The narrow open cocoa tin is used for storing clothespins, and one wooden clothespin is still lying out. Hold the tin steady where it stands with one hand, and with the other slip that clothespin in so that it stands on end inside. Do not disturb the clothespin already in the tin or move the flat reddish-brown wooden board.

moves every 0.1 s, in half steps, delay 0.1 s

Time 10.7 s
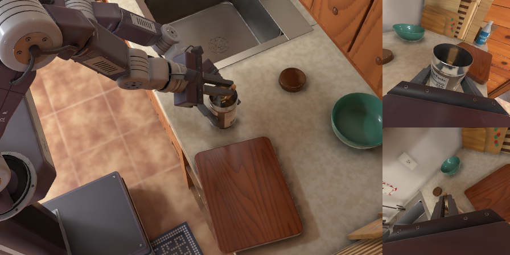C562 R511700383574563524507527404011e434604344 L511744388563542435428500430078e421677418

R505502547468464483500
R503504535476472486500
R503504523483482491500
R504504515489490494500
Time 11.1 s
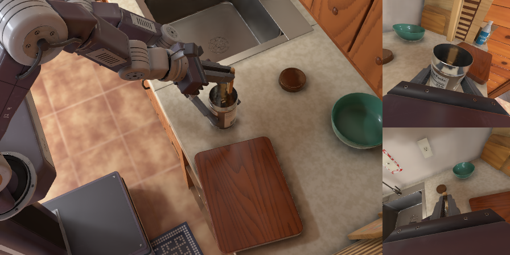C562 R511700392575560528532504405011e434607349 L511744388563542435428500430078e421677418

hold
R504504501500498500500
hold
hold
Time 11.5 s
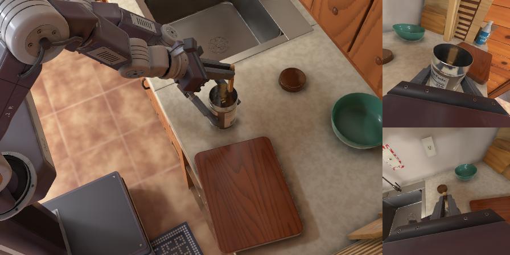C562 R511700393575560528535500406011e434608350 L511744388563542435428500430078e421677418

hold
R502506498
R504514499
R504534499
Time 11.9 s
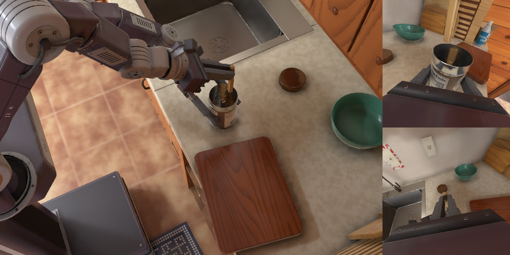C562 R511701393575560528535500406011e435608350 L511744388563542435428500430078e421677419

R504552499
R504566499
R502574498
R503574496
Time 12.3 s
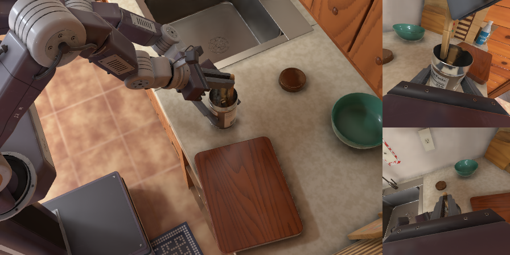C562 R512712393575560528535500406011e439614353 L511744388563542435428500430078e421677419

R502570498
R502560498
R502550498
R502532498
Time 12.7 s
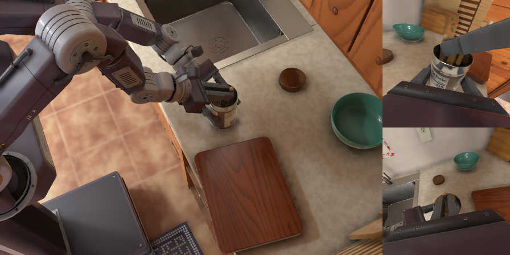C562 R512725393575560528535500406011e443625357 L511744388563542435428500431078e421676419

R502520498
R502510498
hold
hold
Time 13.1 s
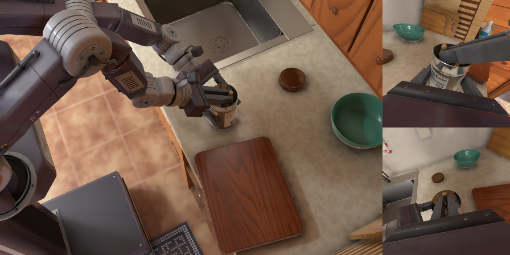C562 R511729393575560528535500406011e445629359 L511744388563542435428500431078e421677419

R504502499500500500510
R504502499500500500506
hold
hold
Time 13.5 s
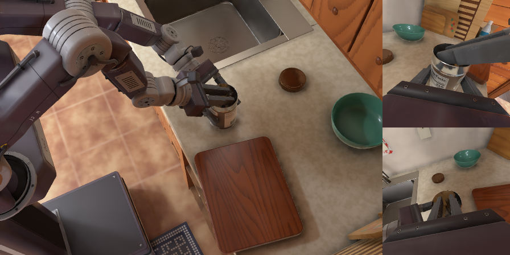C562 R512729393575560528535500406017e445629358 L511744388563542435428500430078e421677418

R502504498
hold
R500498498
R498490498
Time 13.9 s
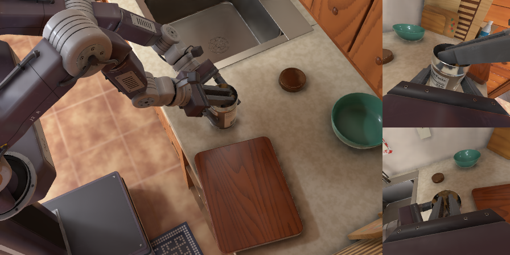C562 R512729393575560528535500406017e445629359 L511744388563542435428500431078e421677418

R493478495 L504504501500500502511
R485464492
R475456488 L499504506500500500533
R468452487 L487502516
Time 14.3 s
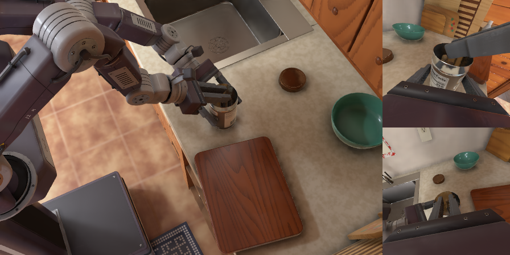C562 R509723392575560528535500406017e443624358 L511744389563542435428500431102e421677419

R460450484500500500523 L473498532
R452450481 L459490547
R447450478500500500540 L451482556
R441450475500502500529 L447474559
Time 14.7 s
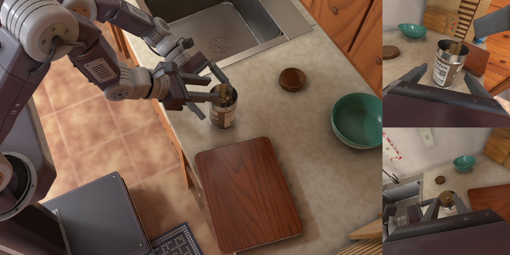C562 R499712389575560529535500406054e436613355 L504742396563542435428500430110e421669424

R445458476500502502533 L447466557
R458470480 L447460555
R476482486500500500500 L455460548
L466464537
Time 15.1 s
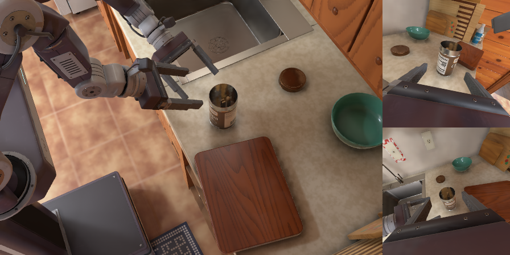C562 R488703384575560528535500406090e427603351 L492735409564542435429500430110e418656433

R502502498 L481476521
L495490509
hold
hold
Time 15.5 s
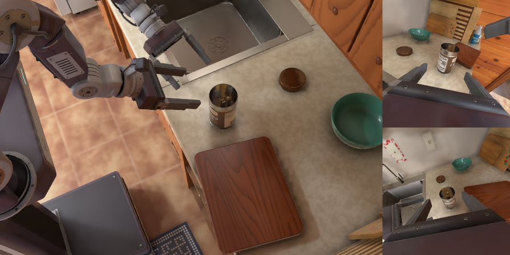C562 R487703384575560528535500406090e425602350 L488730413563542435428500430110e416649437

hold
hold
hold
L502502498
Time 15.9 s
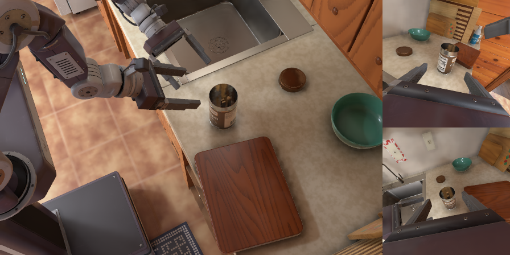C562 R487703384575560528535500406090e425602350 L488730413563542435428500431110e416650437

hold
hold
hold
hold
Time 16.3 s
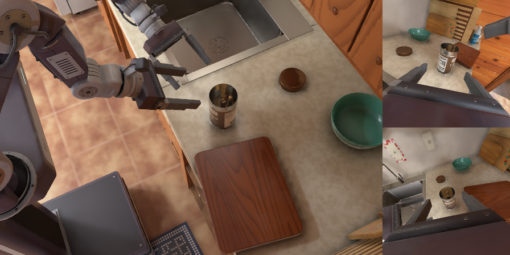C562 R487703384575560528535500406090e425602350 L488730413563542435428500431110e416649437

hold
hold
hold
hold
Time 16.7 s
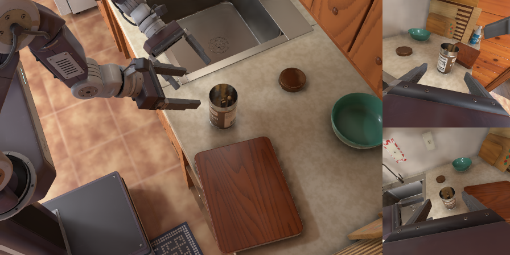C562 R487703384575560528535500406090e425602350 L488730413563542435428500431110e416649437

hold
hold
hold
hold
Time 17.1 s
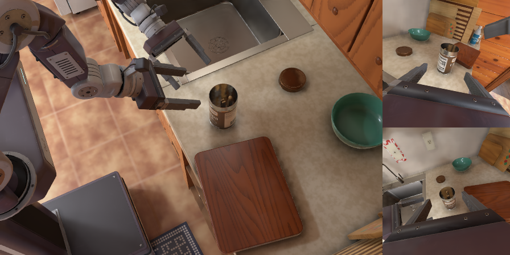C562 R487703384575560528535500406090e425602350 L488730413563542435428500431110e416649437

hold
hold
hold
hold
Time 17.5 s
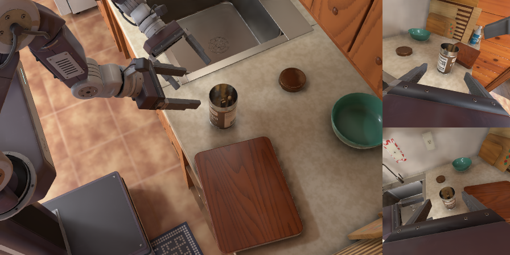C562 R487703384575560528535500406090e425602350 L488730413563542435428500431110e416649437

hold
hold
hold
hold
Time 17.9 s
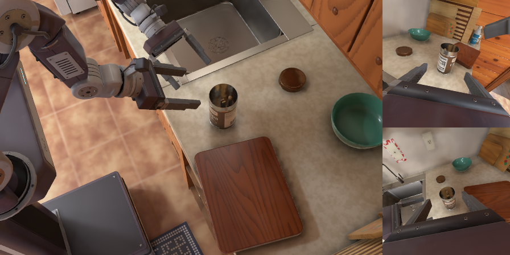C562 R487703384575560528535500406090e425602350 L488730413563542435428500431110e416649437

done
